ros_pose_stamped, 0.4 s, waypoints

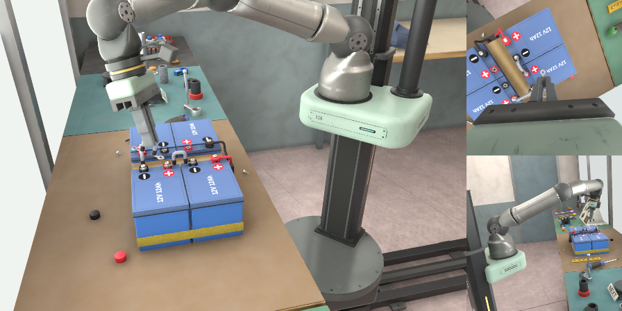R 672 -131 959, 1 29 -96, 89 43 13, 6. Camera 1133 392 1312, -70 -51 -50, -58 81 -1
pose: {position: {x: 0.6717, y: -0.1311, z: 0.9588}, orientation: {x: -0.519, y: -0.842, z: -0.125, w: 0.073}}
gripper: {position: 0.0065}

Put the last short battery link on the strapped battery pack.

pose: {position: {x: 0.5797, y: -0.1683, z: 0.9417}, orientation: {x: -0.329, y: -0.910, z: -0.155, w: 0.199}}
gripper: {position: 0.0003}
